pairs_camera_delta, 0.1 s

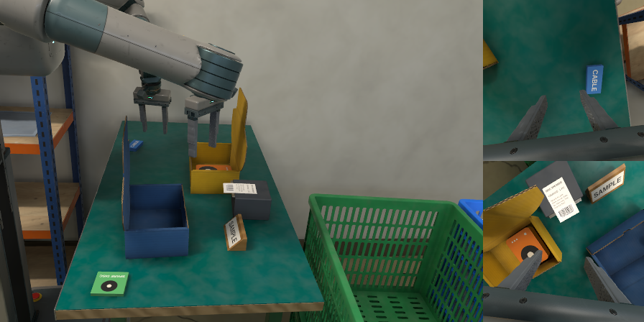R -118 -40 1269, -8 90 43, -54 32 -78, 88. L -333 -124 1608, -6 78 62, -99 -11 4, 68. Base. Camera 695, 9 -90 -43

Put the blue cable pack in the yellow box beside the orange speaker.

R: position x=+9 y=+6 z=-32 rotation rx=-1.2 ry=+11.2 rz=+5.4 grip=-5 | L: position x=-63 y=-6 z=+6 rotation rx=+3.7 ry=+3.5 rz=+1.6 grip=+4 | base forward=+0 left=+0 turn_left=+0.0
